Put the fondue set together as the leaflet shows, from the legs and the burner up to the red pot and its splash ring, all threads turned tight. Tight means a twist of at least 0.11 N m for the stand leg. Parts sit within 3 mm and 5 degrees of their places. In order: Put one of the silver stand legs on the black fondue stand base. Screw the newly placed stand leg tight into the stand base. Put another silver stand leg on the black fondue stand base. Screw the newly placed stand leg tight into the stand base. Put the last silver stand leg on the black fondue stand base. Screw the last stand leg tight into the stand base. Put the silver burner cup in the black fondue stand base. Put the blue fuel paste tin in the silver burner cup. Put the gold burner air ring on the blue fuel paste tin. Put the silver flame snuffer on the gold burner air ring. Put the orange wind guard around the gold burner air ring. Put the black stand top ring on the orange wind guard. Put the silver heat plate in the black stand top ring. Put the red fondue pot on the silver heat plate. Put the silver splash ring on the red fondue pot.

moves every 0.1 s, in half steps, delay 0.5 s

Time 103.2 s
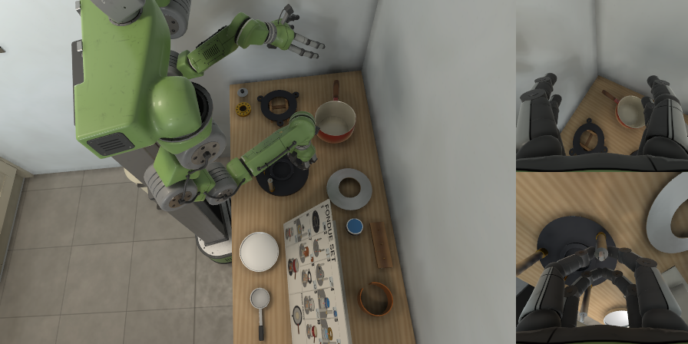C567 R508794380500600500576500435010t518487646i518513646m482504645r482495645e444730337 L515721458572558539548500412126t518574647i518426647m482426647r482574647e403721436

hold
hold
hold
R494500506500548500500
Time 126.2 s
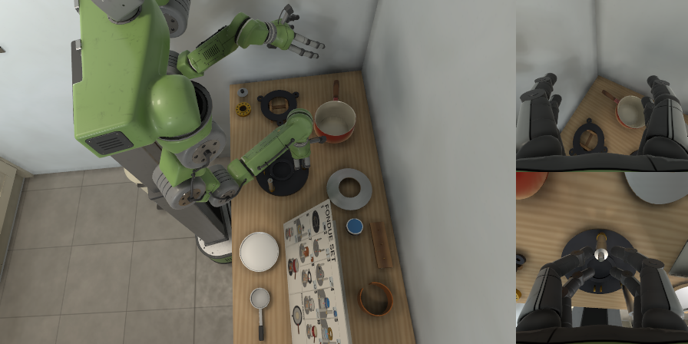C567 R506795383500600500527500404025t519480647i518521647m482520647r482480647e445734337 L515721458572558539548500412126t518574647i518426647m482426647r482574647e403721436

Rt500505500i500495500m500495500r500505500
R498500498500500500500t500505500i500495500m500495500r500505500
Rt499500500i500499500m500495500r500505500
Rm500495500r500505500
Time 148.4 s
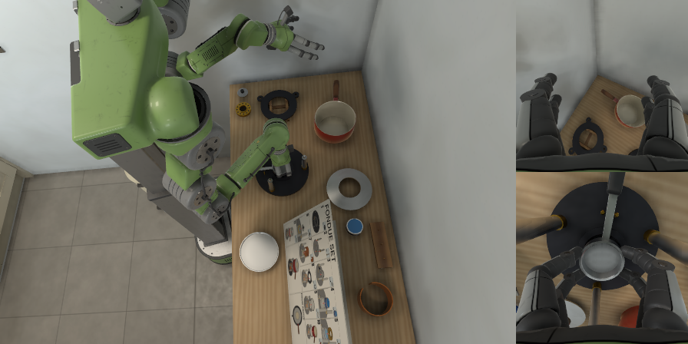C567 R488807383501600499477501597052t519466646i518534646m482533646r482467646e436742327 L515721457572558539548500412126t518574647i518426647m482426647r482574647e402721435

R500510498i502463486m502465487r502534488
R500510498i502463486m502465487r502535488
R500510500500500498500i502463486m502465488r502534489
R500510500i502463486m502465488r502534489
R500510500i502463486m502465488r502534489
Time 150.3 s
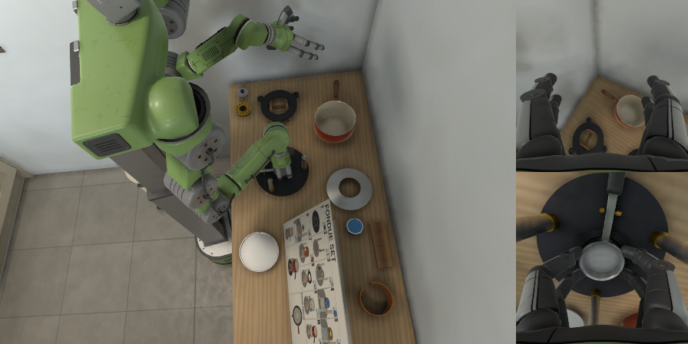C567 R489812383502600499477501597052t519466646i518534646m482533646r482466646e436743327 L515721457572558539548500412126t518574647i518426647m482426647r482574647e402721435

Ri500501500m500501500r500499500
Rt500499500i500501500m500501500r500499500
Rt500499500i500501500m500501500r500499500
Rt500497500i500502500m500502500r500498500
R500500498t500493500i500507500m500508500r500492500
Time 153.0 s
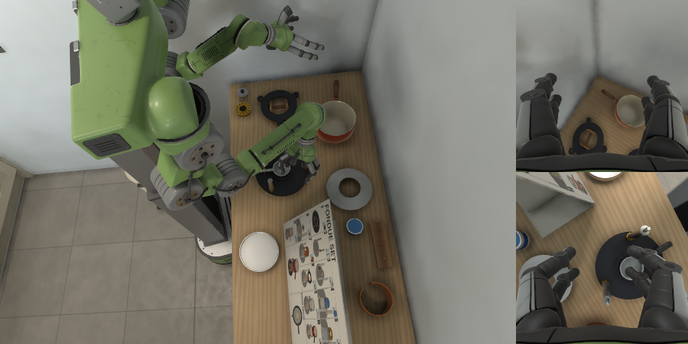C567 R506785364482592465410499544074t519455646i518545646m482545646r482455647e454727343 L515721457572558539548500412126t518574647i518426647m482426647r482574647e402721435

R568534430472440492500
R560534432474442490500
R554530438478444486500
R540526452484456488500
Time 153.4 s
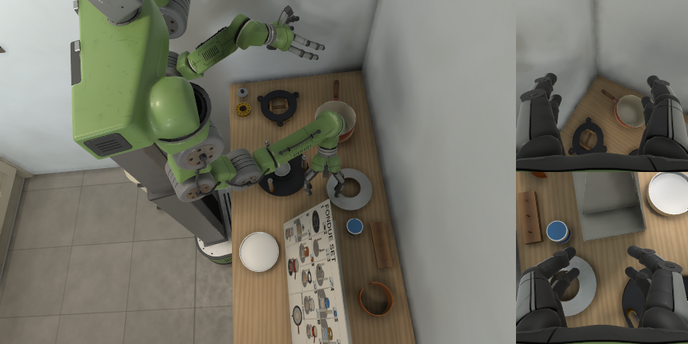C567 R527790348495583444400499506074t519455646i518545646m482545646r482455647e462730347 L515721457572558539548500412126t518574647i518426647m482426647r482574647e402721435

R526518468488470490500
R512508484494482492500
Re502470500
R500500500
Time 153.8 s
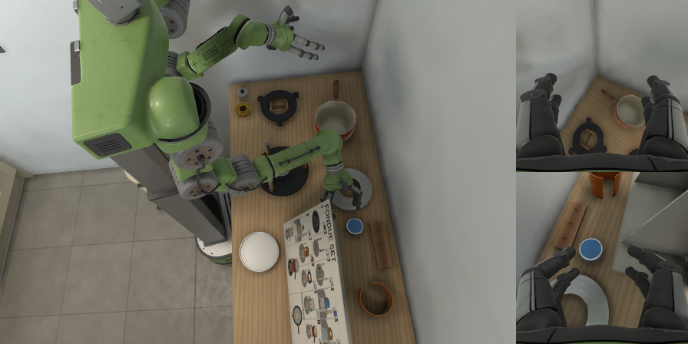C567 R543797332524570433407498465074t519455646i518545646m482545646r482454647e460735344 L515721457572558539548500412126t518574647i518426647m482426647r482574647e402721435

hold
R500502500
R506510492
R512522484
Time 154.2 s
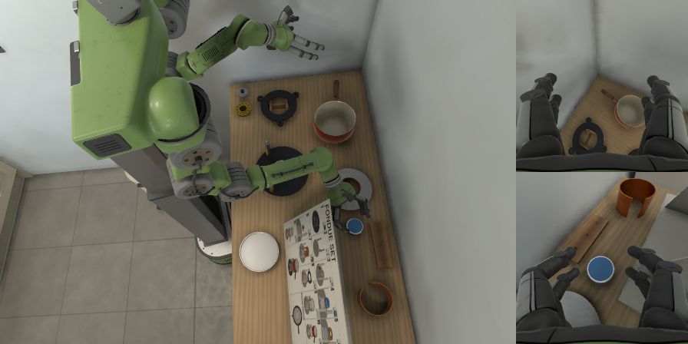C567 R550801325544562435417499444074t519455646i518545646m482545646r482454647e454738341 L515721457572558539548500412126t518574647i518426647m482426647r482574647e402721435

R512530486
R506530492t500503500i500497500m500497500r500502500
R502528496t500504500i500495500m500495500r500505500
R500524498t500510500i500486499m500486499r500514499
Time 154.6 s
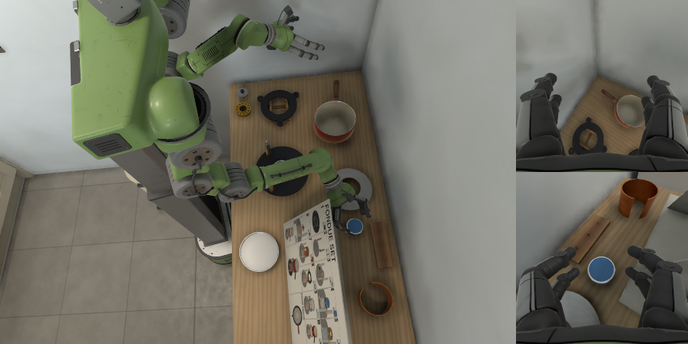C567 R550801325545562435418500443074t519455646i518545646m482545646r482454647e454738341 L515721457572558539548500412126t518574647i518426647m482426647r482574647e402721435

R498514500t500502500i500497500m500497500r500503500
Rt500498500i500503500m500503500r500498500
Rr500494500
Rt500503500i500496500m500496500r500504500
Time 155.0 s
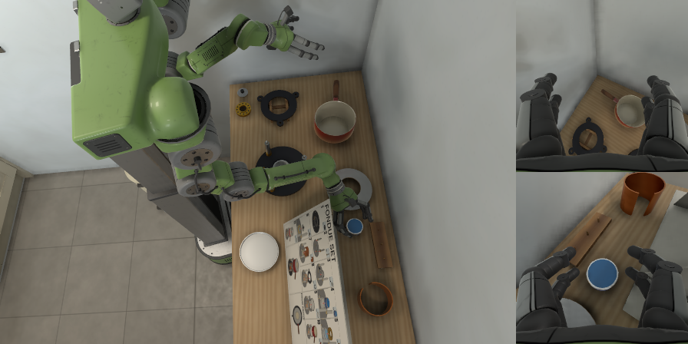C567 R553807322545561435418500443074t519455646i518545646m482545646r482455647e457738341 L515721457572558539548500412126t518574647i518426647m482426647r482574647e402721435

Rt500511500i500488500m500488500r500511500
Rt500512500m500488500r500512500
Rt500502500i500497500m500497500r500503500
Rt500505499i500490498m500488498r500513498
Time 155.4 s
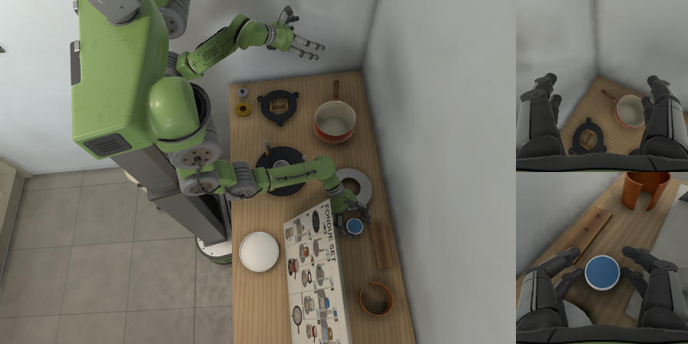C567 R553810322545561435418500443062t519460646i518538646m482539646r482461647e458739342 L515721457572558539548500412126t518574647i518426647m482426647r482574647e402721435

Rt500513496i500479494m500475493r500525493
Rt500520494i500471490m500466489r500534489
Ri500479492m500467489r500533489
Rt500504499i500494498m500471491r500529491
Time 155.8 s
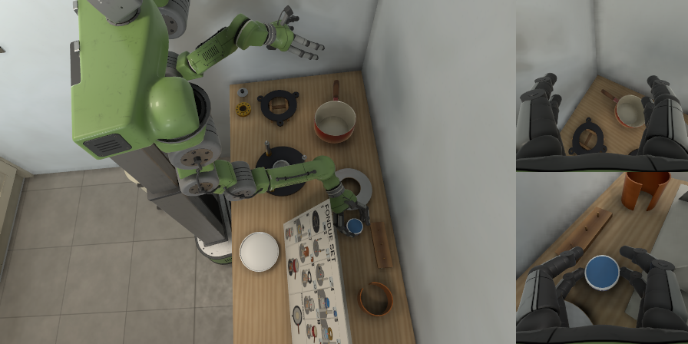C567 R553810322545562435418500443048t519468646i518532646m482535647r482465647e458739342 L515721457572558539548500412126t518574647i518426647m482426647r482574647e402721435

Rt500487505i500522508m500493500r500507500
Rm500492500r500508500
Rm500490500r500510500
Rm500488500r500512499
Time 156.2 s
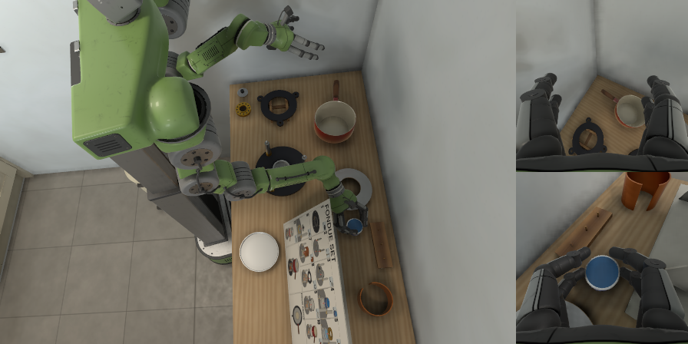C567 R553810322545562435418500443016t519481643i518513641m482534646r482466647e458739342 L515721457572558539548500412126t518574647i518426647m482426647r482574647e402721435

R498496500m500487499r500513498
R496478502m500486498r500514497
R490458506500498500500m500485497r500516497
R470452526500492500500m500484497r500517497
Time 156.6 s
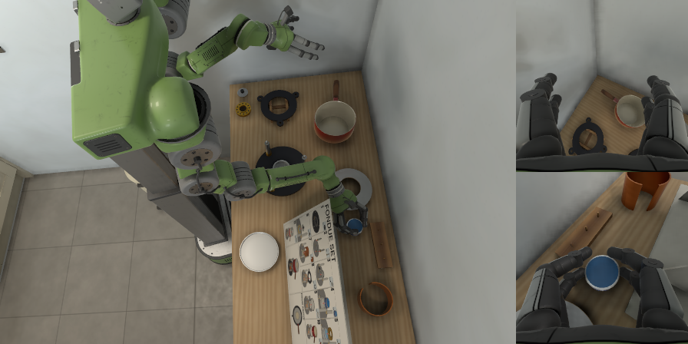C567 R553810322545562435418500443028t519476645i518520645m482534647r482465647e458739342 L515721457572558539548500412126t518574647i518426647m482426647r482574647e402721435

R446456550500486500500m500483496r500518496
R432460564500482500500m500481496r500519496
R426464570498478500500m500480495r500520495
R426464572498476500500m500479495r500521495
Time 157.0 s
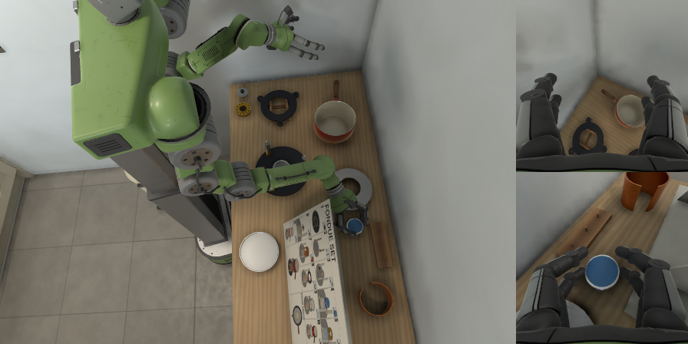C567 R553808322545562435418500443038t519473646i518527646m482534648r482466648e457739341 L515721457572558539548500412126t518574647i518426647m482426647r482574647e402721435

R428462574500474500500m500478494r500523494
R430460574500470500500m500477493
R434456574500468500500m500476493r500525493
R436452574500464500500m500476493r500526493
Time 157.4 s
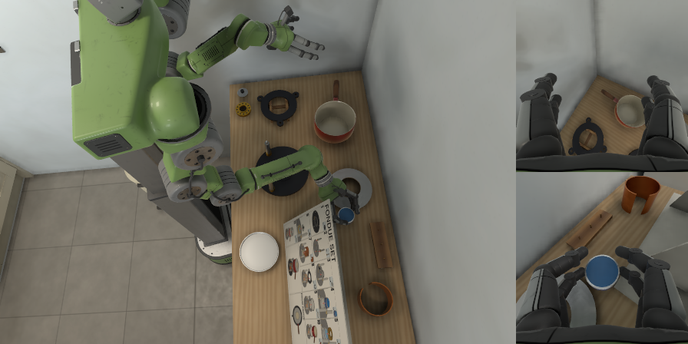C567 R541798334552562441425500434038t519473646i518527646m482534648r482466648e442737335 L515721457572558539548500412126t518574647i518426647m482426647r482574647e402721435

R438450576500458500500m500475492r500527492
R440450574500456500500m500474492r500528492
R440452574500454500500m500473492r500529491
R436468576500450500500m500472491r500530490
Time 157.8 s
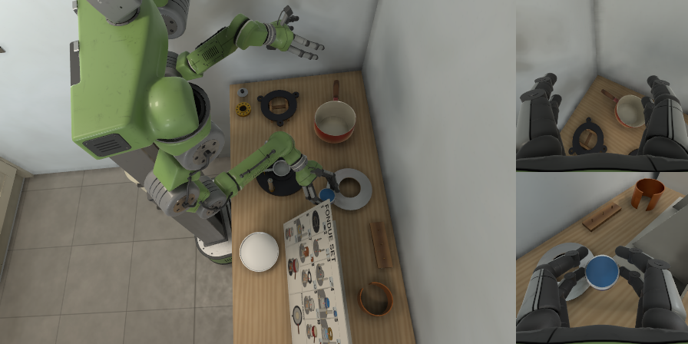C567 R528791348562561451438500422038t519473646i518527646m482533648r482466648e435734327 L515721457572558539548500412126t518574647i518426647m482426647r482574647e402721435

R430492572500450502500m500471491r500531490
R432530558500458502500m500470490r500532489
R438564540500468500500m500468490r500532489
R448584522500480500500m500467489r500533488
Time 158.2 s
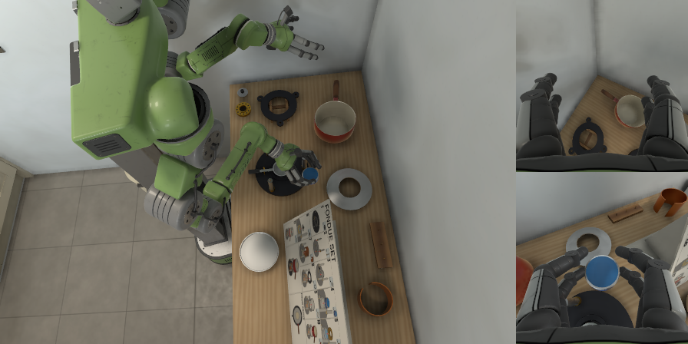C567 R514780364573561471464500407038t519473646i518527646m482533647r482466648e435729315 L515721457572558539548500412126t518574647i518426647m482426647r482574647e402721435

R458588510502488500500m500466489r500534488
R470572504502492502500m500465488r500535487
R480548502r500536487
R490522500m500464487r500537486
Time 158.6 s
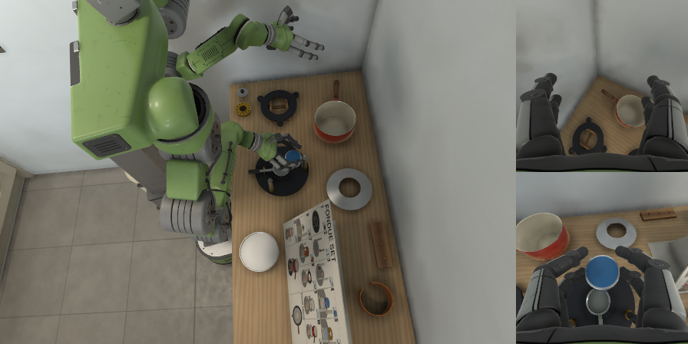C567 R500778380579562497497499400038t519473646i518527646m482534647r482467647e443726306 L515721457572558539548500412126t518574647i518426647m482426647r482574647e402721435

R496506500m500463487
Rm500462486r500538485
Rm500461486r500539485
R500500500m500460485
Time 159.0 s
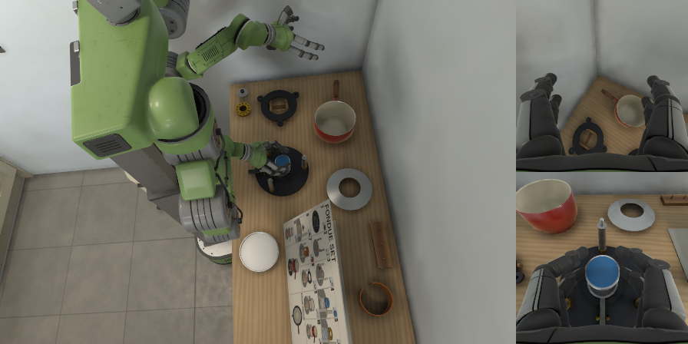C567 R491796383579561506508500400038t519473646i518527646m482534647r482467647e450730308 L515721457572558539548500412126t518574647i518426647m482426647r482574647e402721435

R500504500m500459484r500540484
R498510500500498500500m500458484r500541484
R498512500
R500510498r500542483
R500510498
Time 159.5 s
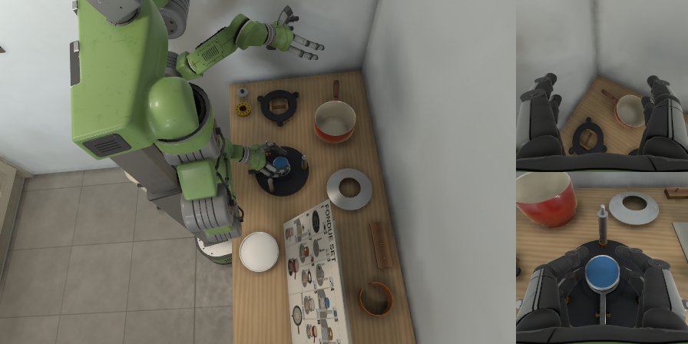C567 R490799383578562507508500400038t519473646i518527646m482533647r482467647e450731309 L515721457572558539548500412126t518574647i518426647m482426647r482574647e402721435

R500510500
R500510502
R500510500
R498510500
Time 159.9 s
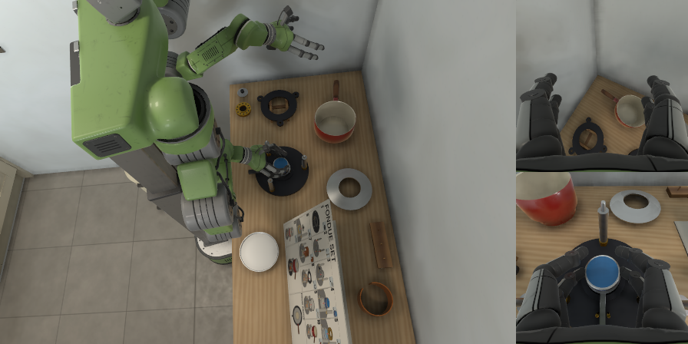C567 R490801383578562507509500400038t519473646i518527646m482533647r482467647e450731309 L515721457572558539548500412126t518574647i518426647m482426647r482574647e402721435

R498510500
R500512500
R500510500
hold
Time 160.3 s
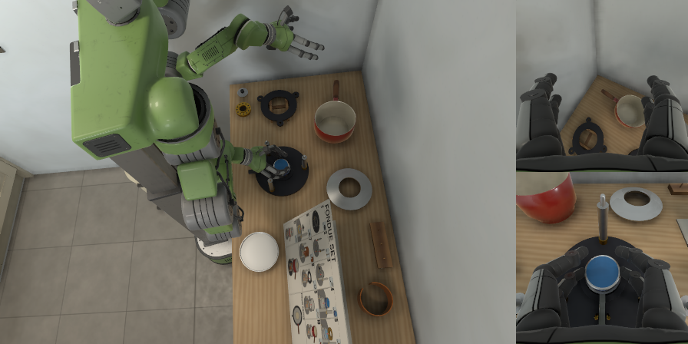C567 R490803383578562507509500400038t519473646i518527646m482533647r482467647e450732309 L515721457572558539548500412126t518574647i518426647m482426647r482574647e402721435

R500500500
hold
hold
hold
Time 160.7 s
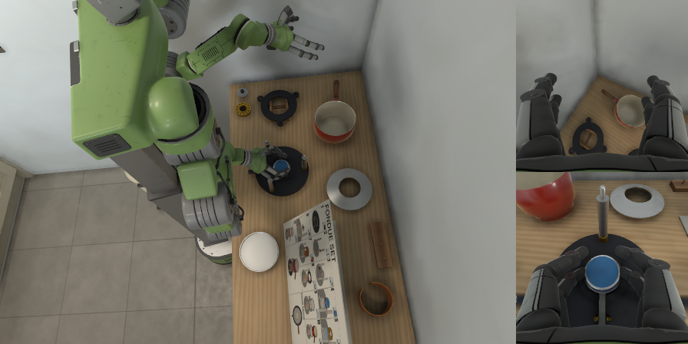C567 R490805383578562507509500400038t519473646i518527646m482533647r482467647e450733310 L515721457572558539548500412126t518574647i518426647m482426647r482574647e402721435

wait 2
Rt500493500i500507500m500464486r500536486
Rt500487501i500513501m500469489r500530489
Rt500486500i500514500m500472490r500527490
Ri500509500m500474491r500525491
Rm500475492r500524492
Rm500477492r500522493
